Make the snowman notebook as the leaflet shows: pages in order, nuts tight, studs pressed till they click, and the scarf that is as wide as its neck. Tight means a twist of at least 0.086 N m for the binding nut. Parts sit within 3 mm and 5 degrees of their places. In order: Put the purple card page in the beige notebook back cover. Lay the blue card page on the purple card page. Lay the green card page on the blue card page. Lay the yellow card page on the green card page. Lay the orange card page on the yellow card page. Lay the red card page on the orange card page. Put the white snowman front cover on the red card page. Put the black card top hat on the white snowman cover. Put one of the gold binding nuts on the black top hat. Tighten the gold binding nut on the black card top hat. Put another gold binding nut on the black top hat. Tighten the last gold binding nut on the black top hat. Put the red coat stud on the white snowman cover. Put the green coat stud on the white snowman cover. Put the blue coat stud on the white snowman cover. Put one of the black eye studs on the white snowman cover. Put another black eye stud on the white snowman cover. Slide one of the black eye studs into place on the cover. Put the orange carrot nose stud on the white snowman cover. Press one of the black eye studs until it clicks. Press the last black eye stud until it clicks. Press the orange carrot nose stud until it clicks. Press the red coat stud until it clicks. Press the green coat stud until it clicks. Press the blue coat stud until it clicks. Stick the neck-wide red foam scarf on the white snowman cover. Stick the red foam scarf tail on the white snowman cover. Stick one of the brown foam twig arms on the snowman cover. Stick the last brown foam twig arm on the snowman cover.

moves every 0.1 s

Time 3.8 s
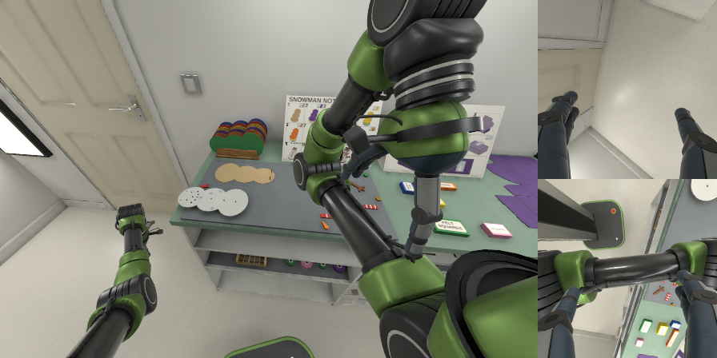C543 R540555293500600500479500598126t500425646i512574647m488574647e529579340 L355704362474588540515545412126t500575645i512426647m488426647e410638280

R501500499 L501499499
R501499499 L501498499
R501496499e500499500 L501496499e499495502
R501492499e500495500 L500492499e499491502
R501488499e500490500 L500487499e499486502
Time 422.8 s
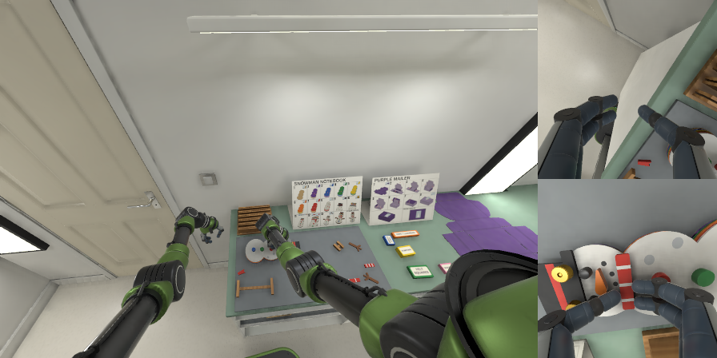C543 R512740370500600500400500496014t500484628i512514630m488515630e526644300 L425726375500600500588500547028t500523645i512478647m488478646e427635289

R499496498i500508504
R499490497
R499484497
R500482498
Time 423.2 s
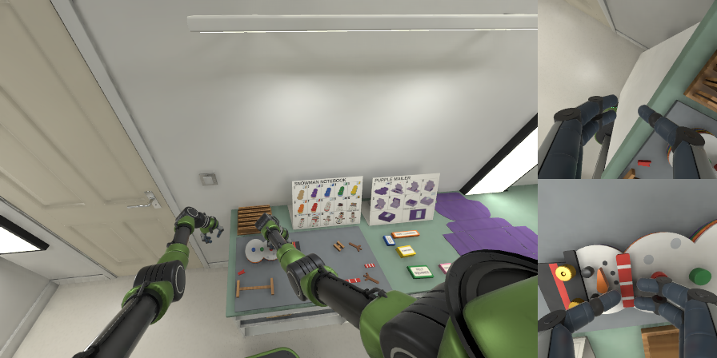C543 R512738370500600500400500496017t500484628i512521633m488515630e527646297 L425726375500600500588500547028t500523645i512478647m488478646e427635289

R501486498t500500501i500497498m500501500
Ri500495497
hold
Rt500499500
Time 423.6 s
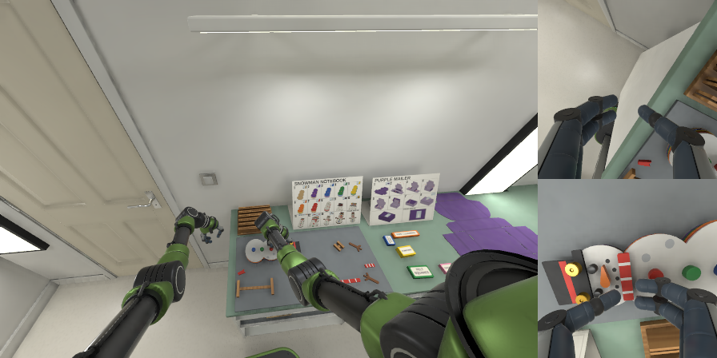C543 R512735370500600501400501496016t500484629i512517631m488515631e528647295 L425726375500600500588500547028t500523645i512478647m488478646e427636289

hold
hold
hold
Li500499500m500499500
Lt500509503i500491502m500491502
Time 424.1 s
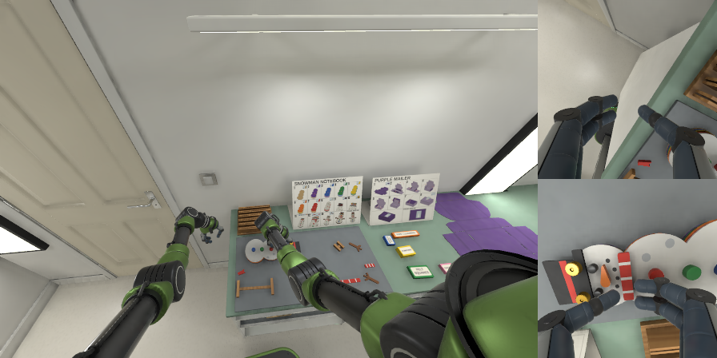C543 R512735370501600501400501496016t500483629i512517631m488516631e528647295 L425726375500600500588500547028t500523645i512478647m488478646e427635289

Lt500524505i500474504m500476504
Lt500542502i500465503m500461503
Lt500541498i500465500m500460500
Lt500528496i500469496m500470496
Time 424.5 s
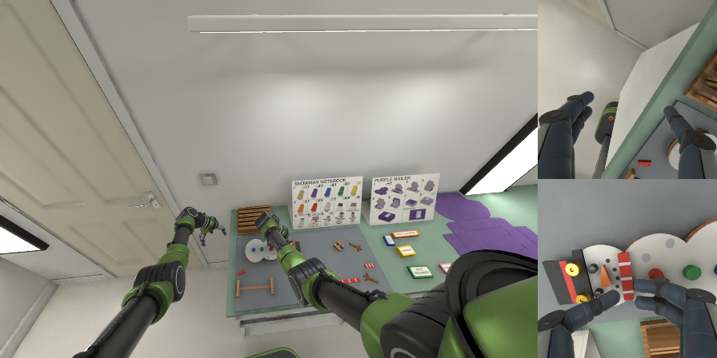C543 R512735370501600501400501496016t500483629i512517631m488516631e528647295 L425726375500600500588500547109t500566648i512441650m488437650e427635289

Lt500514497m500483496
Lt500506498
hold
R502498500 L502499497500502500500t500496499i500504499m500504499
